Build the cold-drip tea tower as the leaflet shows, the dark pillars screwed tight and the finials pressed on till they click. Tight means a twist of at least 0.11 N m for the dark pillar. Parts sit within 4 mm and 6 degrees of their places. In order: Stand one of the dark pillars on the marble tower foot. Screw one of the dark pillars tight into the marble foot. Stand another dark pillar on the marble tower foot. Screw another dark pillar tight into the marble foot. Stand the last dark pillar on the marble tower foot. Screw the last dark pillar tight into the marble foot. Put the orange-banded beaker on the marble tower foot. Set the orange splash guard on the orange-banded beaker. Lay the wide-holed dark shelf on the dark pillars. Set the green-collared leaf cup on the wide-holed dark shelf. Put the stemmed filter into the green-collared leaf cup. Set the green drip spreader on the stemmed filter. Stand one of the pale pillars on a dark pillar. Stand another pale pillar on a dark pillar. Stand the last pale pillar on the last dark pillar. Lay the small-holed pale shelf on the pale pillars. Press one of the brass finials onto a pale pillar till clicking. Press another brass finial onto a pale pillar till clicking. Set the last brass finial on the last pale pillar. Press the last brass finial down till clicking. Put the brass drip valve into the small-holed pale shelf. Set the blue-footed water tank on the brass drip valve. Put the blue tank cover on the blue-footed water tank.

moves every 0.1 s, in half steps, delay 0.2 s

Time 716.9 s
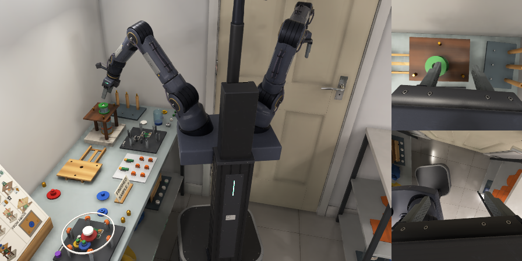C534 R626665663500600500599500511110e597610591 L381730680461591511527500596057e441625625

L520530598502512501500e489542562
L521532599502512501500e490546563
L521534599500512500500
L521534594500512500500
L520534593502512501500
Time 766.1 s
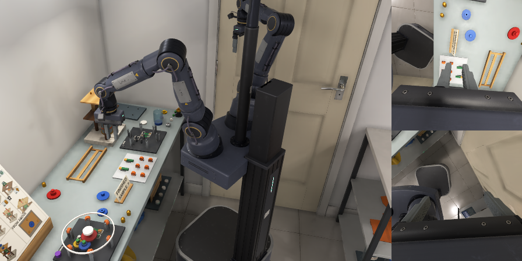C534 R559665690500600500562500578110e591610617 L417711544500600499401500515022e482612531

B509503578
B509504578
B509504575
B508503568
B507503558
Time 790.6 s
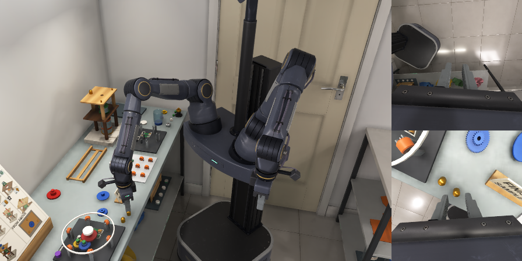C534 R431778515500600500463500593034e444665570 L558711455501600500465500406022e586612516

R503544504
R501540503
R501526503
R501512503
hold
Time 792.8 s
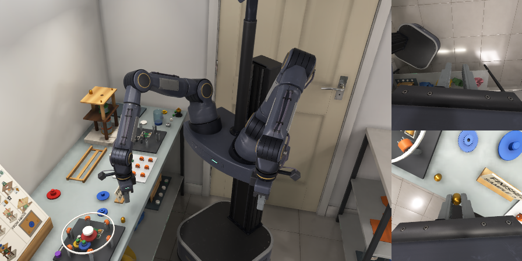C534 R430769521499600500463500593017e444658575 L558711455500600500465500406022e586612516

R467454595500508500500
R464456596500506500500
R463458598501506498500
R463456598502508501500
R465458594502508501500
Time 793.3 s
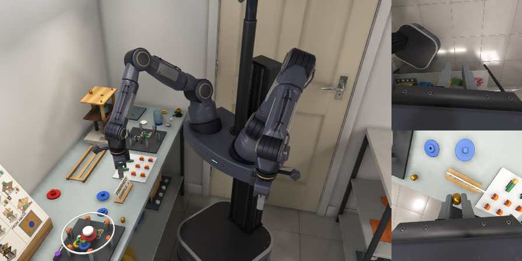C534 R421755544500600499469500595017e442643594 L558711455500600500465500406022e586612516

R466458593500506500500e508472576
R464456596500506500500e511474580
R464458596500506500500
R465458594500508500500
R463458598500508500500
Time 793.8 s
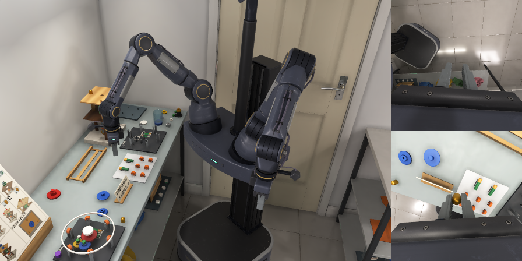C534 R411744569499600500475500597017e445633615 L557711455501600500465500406022e586612516

R466456597501506498500
R465458594500506500500
R465458594502508501500
R464456596502508501500
R465456594500506500500
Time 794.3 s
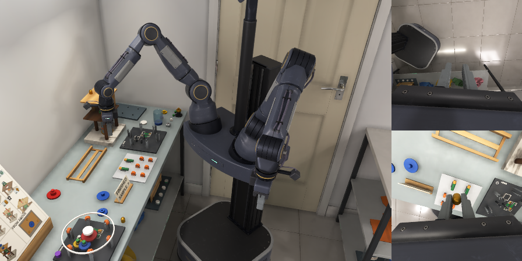C534 R402734593500600499481500598017e451627630 L557711455501600500465500406022e586612516

R464458596500506500500
R465458594500508500500
R466458593500508500500
R466458597500506500500
R466460597502506501500
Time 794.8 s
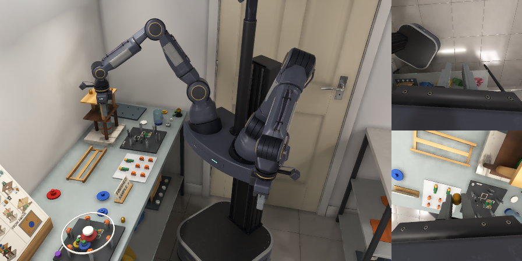C534 R393724616500600500487500599017e457625639 L557711455501600500465500406022e586612516

R466466593502508501500
R468472589500506500500
R474484572500504500500
R483492550500504500500
R493496523
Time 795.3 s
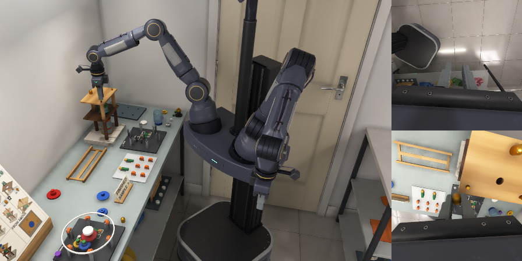C534 R383714642500600500493500600017e457626644 L557711455501600500465500406022e586612516

R500496509
hold
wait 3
R503498499
R504498497
hold
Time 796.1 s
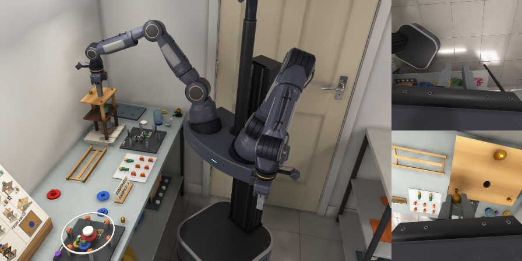C534 R381713647500600500494500600017e455628645 L557711455501600500465500406022e586612516

hold
hold
R502508501
R501520503e495508509
R501528503502500501500
R501528503
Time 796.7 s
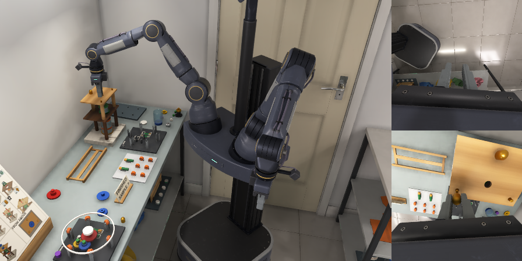C534 R382715646500600500494500600017e455628645 L557711455501600500465500406022e586612516

R504524500
R504518502
R502514501
R502512501
hold
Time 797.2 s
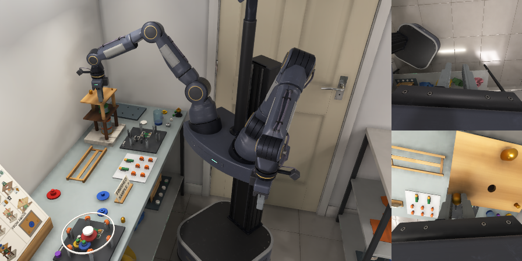C534 R382721647500600501494499600017e454630646 L557711455501600500465500406022e586612516

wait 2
R502504501
R502510501
R502514501
R504518502
R504520502
R504522502
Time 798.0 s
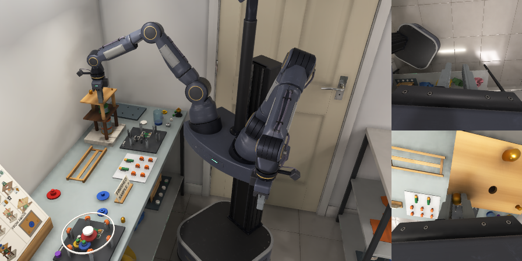C534 R381722647499600501494499600017e453631647 L558711455500600500465500406022e586612516

R504522502
R504520502
R504512502
R504504502
R504498502
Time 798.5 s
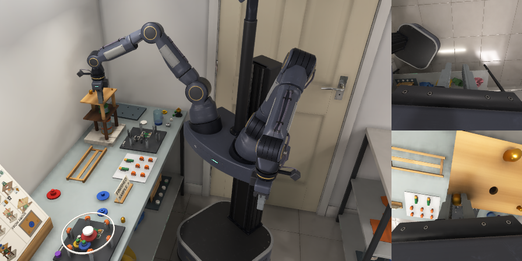C534 R381723647498600501494499600017e453631647 L558711455500600500465500406022e586612516

R504494502
R504490502
R504488500
R504490500
hold
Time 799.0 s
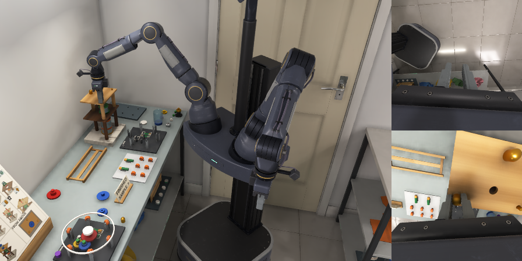C534 R381722647499600500494500600017e453631646 L557711455501600500465500406022e586612516

hold
hold
R502504501
R502510501500500500510
R503508499
hold
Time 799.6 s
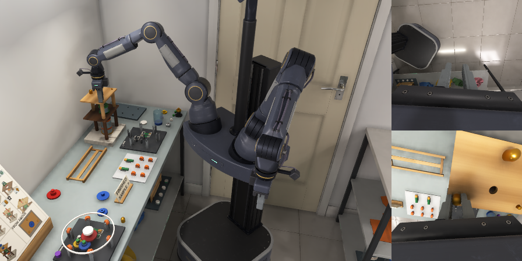C534 R381722647499600500494500600017e453630646 L557711455501600500465500406022e586612516

hold
R502500501
hold
hold
R502488501
R503472499
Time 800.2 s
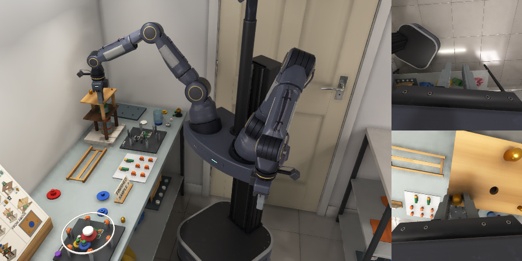C534 R381723647499600500494500600027e453631646 L557711455501600500465500406022e586612516

R505448496
R507434486500498500507
R515444463500494500500
R523474438500488500500
R529502416500484500500
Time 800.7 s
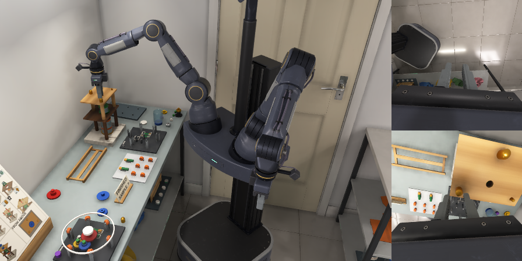C534 R382713645499600500493500600027e456628646 L557711455501600500465500406022e586612516

R533522405500484500500
R534536398500484500500
R534542403500482500500
R534544403500482500500
R534544403498484499500
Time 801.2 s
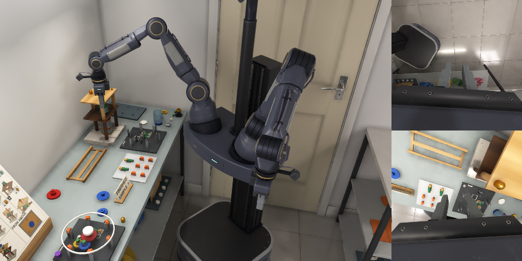C534 R390717621499600501480499598034e458624641 L557711455501600500465500406022e586612516

R531542404498484499500e476514477
R532544402500482500500e472518472
R534544403500482500500
R534544403500484500500
R534544403500484500500
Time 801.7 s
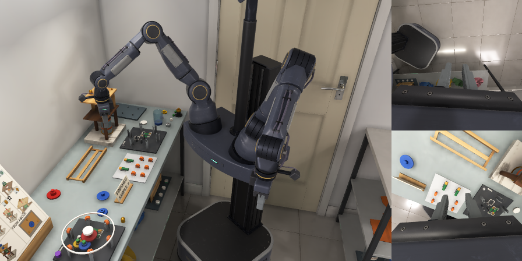C534 R398729596500600501464499593034e453627634 L557711455501600500465500406022e586612516

R533544400497482501500
R532544402497482501500
R533542405500482500500
R533542405500484500500
R531544404500484500500
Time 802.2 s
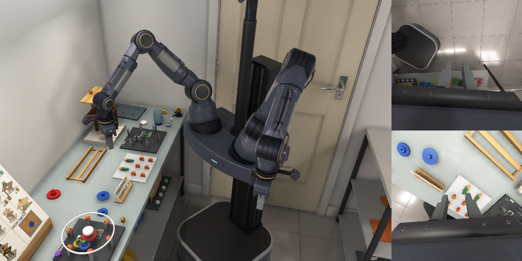C534 R406740570500600500450500587034e445633620 L557711455501600500465500406022e586612516

R532544402498484499500
R531544404498482499500e482546430
R534544403499482502500e486550427
R533544405499482502500
R534544403500484500500
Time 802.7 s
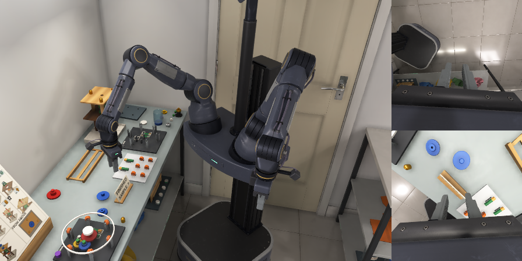C534 R414752544500600500437500578034e440643602 L557711455501600500465500406022e586612516

R531544404500484500500
R531544404498482499500
R532546406497482501500
R529552416499486502500
R523556433499488502500
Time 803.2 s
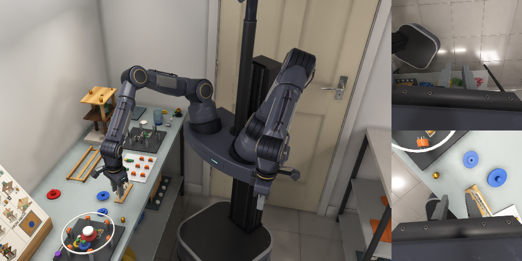C534 R423764518500600501426500567034e440657581 L558711455501600500465500406022e586612516

R515554458
R507546481498496499500
R502526496
hold
hold
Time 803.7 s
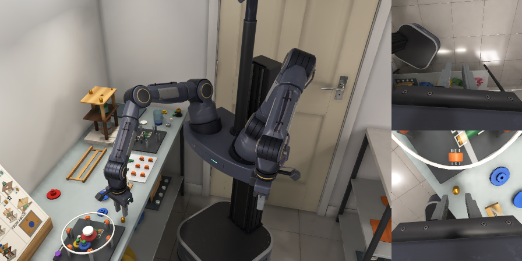C534 R427778506500600501421500561034e443673567 L558711455500600500465500406022e586612516

hold
hold
hold
R498498504
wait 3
R502508501
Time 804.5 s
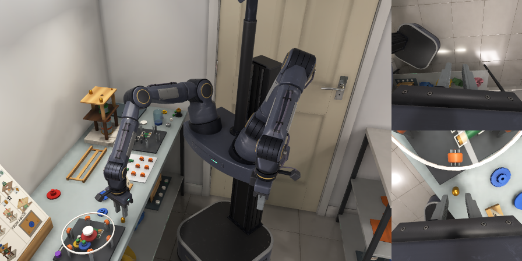C534 R427778506500600500421500561034e443674567 L558711455500600500465500406022e586612516

R502518501
R504534502
R502544501
R502540501
R499526502
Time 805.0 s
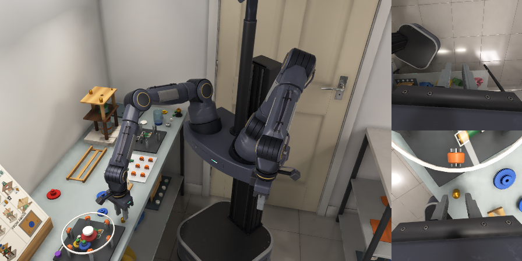C534 R427783506500600500421500561034e443676566 L558711455500600500465500406022e586612516

R501514503
R501504503
R501498503
R501498503500500500466
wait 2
R499498502
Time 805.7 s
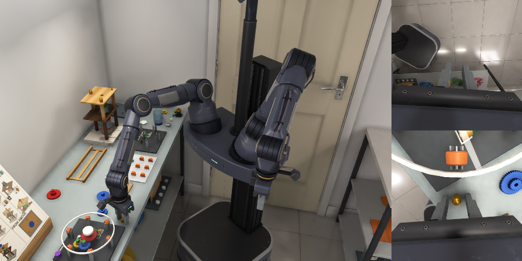C534 R427789505500600500421500561034e444681565 L558711455500600500465500406022e586612516

hold
hold
R501498503
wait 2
R501480503
R501458503
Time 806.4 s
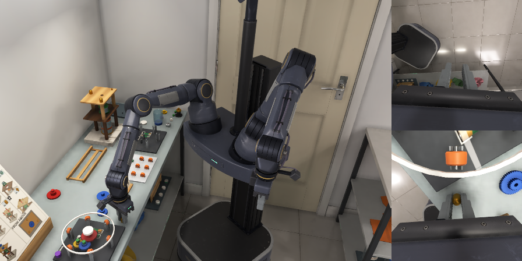C534 R427789505500600500421500561017e444681565 L558711455500600500465500406022e586612516

R499430506499502502500e494450520
R497410514
R492414541500506500500
R489428566501510498500
R481446589501512498500
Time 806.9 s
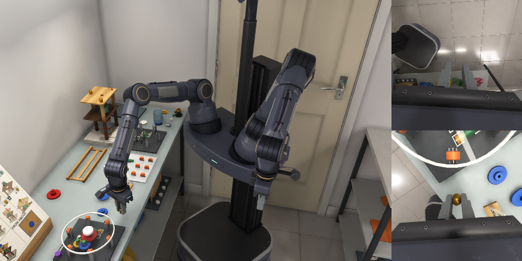C534 R427773507499600500422499562017e443671569 L558711455500600500465500406022e586612516

R478454599501512498500
R478460604500514500500
R477460605500516500500
R478462604500514500500
R479462602501514498500e498456582
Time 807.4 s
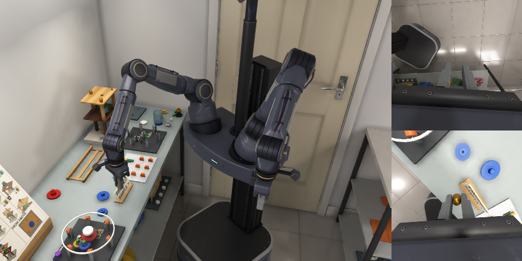C534 R422760531499600500430500571017e440652586 L558711455501600500465500406022e586612516

R479460602501514498500
R477460605500514500500
R479460606500514500500
R481460603500514500500
R479460602500514500500
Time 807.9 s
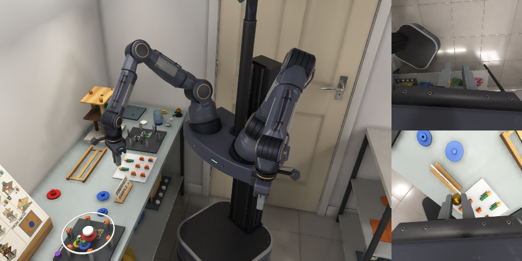C534 R416750558500600500439500580017e441639608 L557711455501600500465500406022e586612516

R478460604500514500500
R477460605501514498500
R478460604503514499500
R479462602502514501500
R479462602500516500500
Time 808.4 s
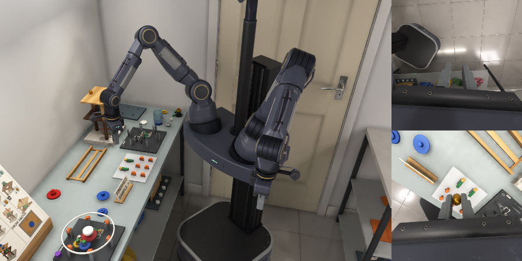C534 R410740585500600500450500587017e448630626 L557711455501600500465500406022e586612516

R480460604500516500500
R479460602500514500500
R478460604500514500500
R478460604500514500500
R479462602502514501500
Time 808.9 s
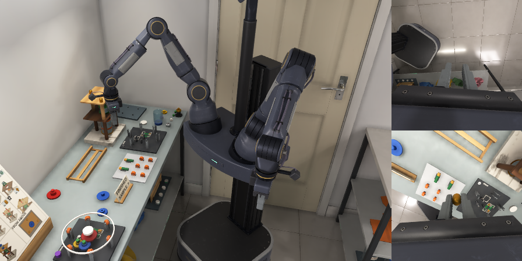C534 R404730612500600500462500593017e459623639 L557711455501600500465500406022e586612516

R480460604502514501500
R481462603500514500500
R478462604500514500500
R479470606500516500500e502508523
R478476608500516500500
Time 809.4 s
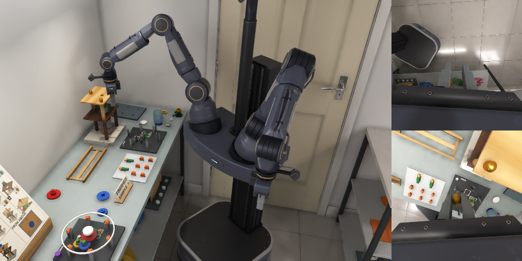C534 R398720638500600500474500597017e465621644 L557711455501600500465500406022e586612516

R479482611500516500500
R478484608502514501500
R480488604502514501500
R480490600500514500500
R485494578500510500500
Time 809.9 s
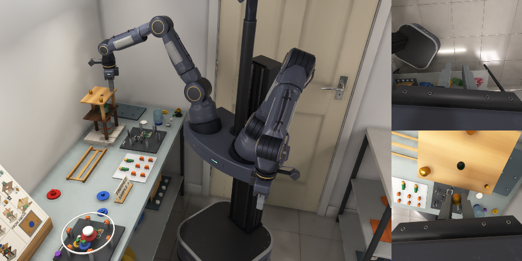C534 R393715664500600500487500599017e463624650 L557711455501600500465500406022e586612516

R491496554502508501500
R496498525
R500498509
hold
hold
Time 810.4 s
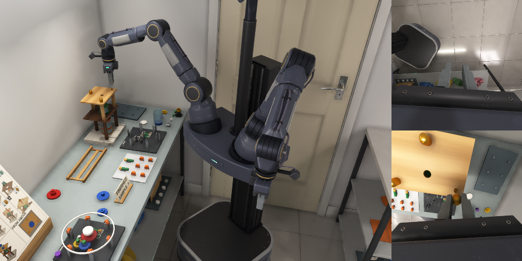C534 R389714681500600500495500600017e458630655 L557711455501600500465500406022e586612516

hold
hold
R505498498
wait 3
R499506497
R497518496
R498526499
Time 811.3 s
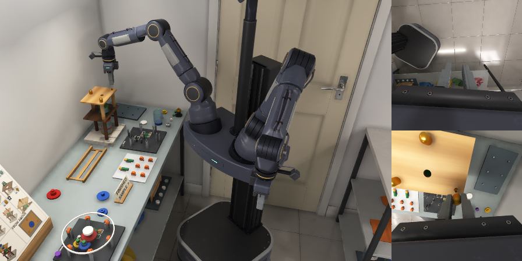C534 R389714681500600500495500600017e459630655 L557711455501600500465500406022e586612516

R500528500
R503524499498500499500
R503516499
R504512502500500500500
R502510501
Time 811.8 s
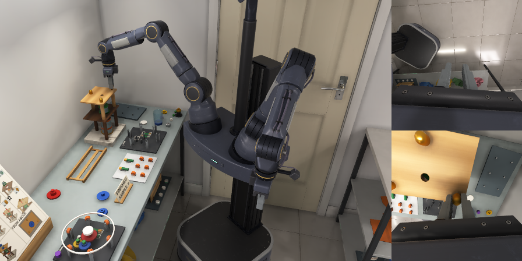C534 R388720681500600500495500600017e456632655 L557711455501600500465500406022e586612516

hold
R503500499
hold
hold
R502504501
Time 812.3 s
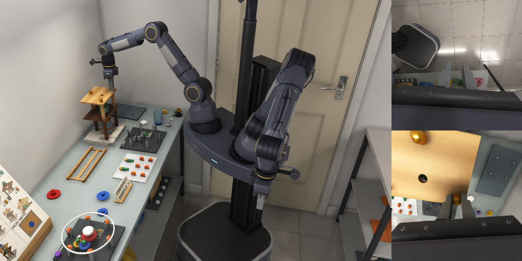C534 R388722681500600500495500600017e456633656 L557711455501600500465500406022e586612516

R502508501
R503512499
R503518499
R503522499
R503524499
hold
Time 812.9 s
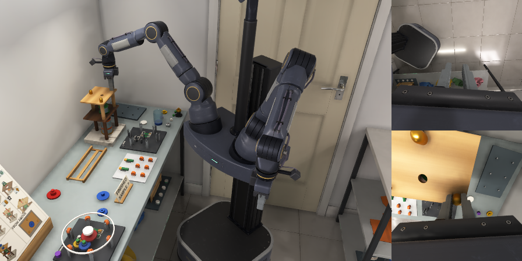C534 R388722681499600500495500600017e456633656 L558711455500600500465500406022e586612516

hold
R503512499
R503506499
R502500501
R502496501
R503492499
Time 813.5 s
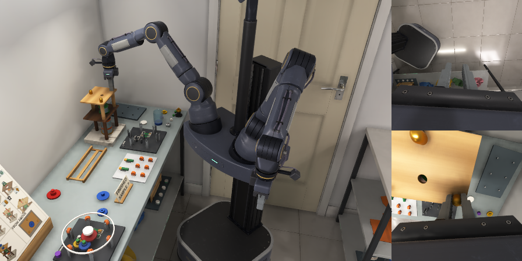C534 R388723681500600500495500600017e456633656 L558711455501600500465500406022e586612516

R503488499
hold
hold
hold
R504494502
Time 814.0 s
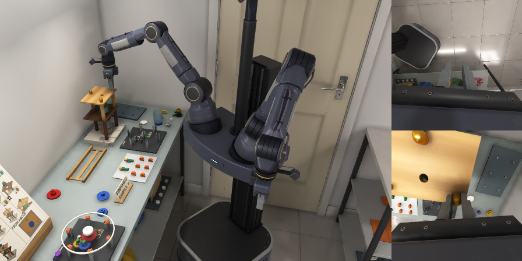C534 R388722681500600500495500600017e456633655 L557711455501600500465500406022e586612516

R504490502
hold
hold
hold
R503490499
R503486499
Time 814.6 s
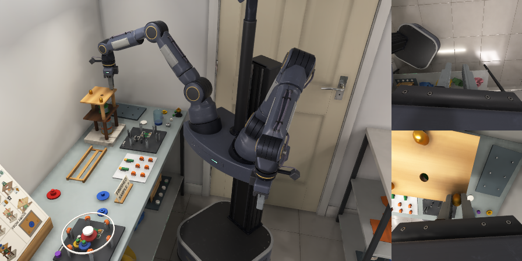C534 R388721681500600500495500600017e456632655 L557711455501600500465500406022e586612516

R502496501
R502510501
R502514501
R502510501
R503508499
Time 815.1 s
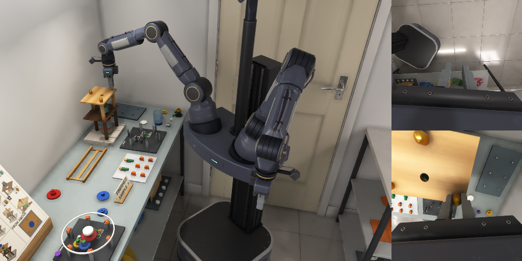C534 R388721681500600500495500600017e456632655 L557711455501600500465500406022e586612516

R503506499500500500510
hold
hold
hold
hold
